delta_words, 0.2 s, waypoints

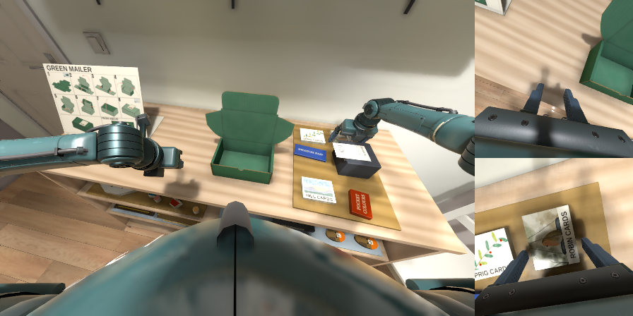R 473 485 511, 8 96 28, 97 -1 -23, 104. L -196 374 295, 1 87 50, 100 0 -1, 40. Base. Head -1 49. Camera 513, 0 76 65, 100 0 0

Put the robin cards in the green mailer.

R left 1 down 1 tipaway 0 L right 0 B500500500
